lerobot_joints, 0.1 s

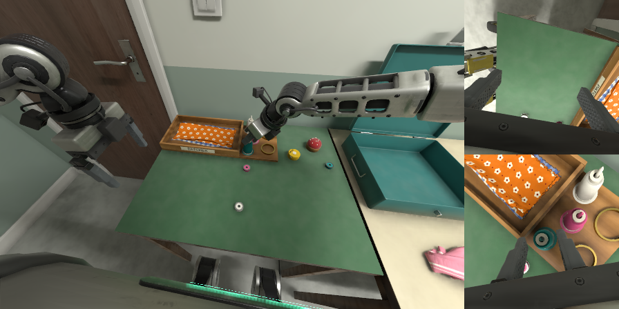R joints 96 22 -112 93 -96 43 21, 511 7 868, 29 38 -88, 80 -60 0, 42. L joints 81 84 -73 134 -81 92 -39, 301 287 951, 0 -10 -99, 100 1 0, 110. Torso joints 369. Base. Head 9 50. Camera 117 11 1238, 64 10 -76, 15 -99 0
{"right_j1.pos": 96.3, "right_j2.pos": 22.2, "right_j3.pos": -111.9, "right_j4.pos": 92.6, "right_j5.pos": -95.5, "right_j6.pos": 42.9, "right_j7.pos": 21.3, "right_grip.pos": 38, "left_j1.pos": 81.2, "left_j2.pos": 83.6, "left_j3.pos": -72.5, "left_j4.pos": 133.7, "left_j5.pos": -80.9, "left_j6.pos": 92.2, "left_j7.pos": -38.8, "left_grip.pos": 100, "t1.pos": 369.4, "forward.pos": 0.0, "left.pos": 0.0, "turn_left.pos": 0.0, "pan.pos": 8.7, "tilt.pos": 49.8}

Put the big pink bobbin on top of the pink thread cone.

{"right_j1.pos": 100.2, "right_j2.pos": 22.4, "right_j3.pos": -110.4, "right_j4.pos": 94.5, "right_j5.pos": -92.1, "right_j6.pos": 47.3, "right_j7.pos": 22.4, "right_grip.pos": 38, "left_j1.pos": 81.1, "left_j2.pos": 83.6, "left_j3.pos": -72.6, "left_j4.pos": 133.7, "left_j5.pos": -81.1, "left_j6.pos": 92.1, "left_j7.pos": -38.8, "left_grip.pos": 100, "t1.pos": 369.9, "forward.pos": -0.2, "left.pos": 0.0, "turn_left.pos": 0.0, "pan.pos": 8.7, "tilt.pos": 49.8}
